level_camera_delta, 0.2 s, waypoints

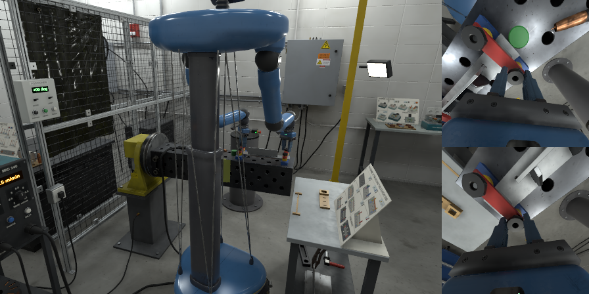R 447 569 1688, 0 100 0, -65 -1 76, 35. L 162 570 1782, 0 100 0, -33 0 94, 34. Base. Camera 791, 0 31 95, 100 -1 0

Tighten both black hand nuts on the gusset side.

R501500499500554500491 L501500499500554500466 B500500500
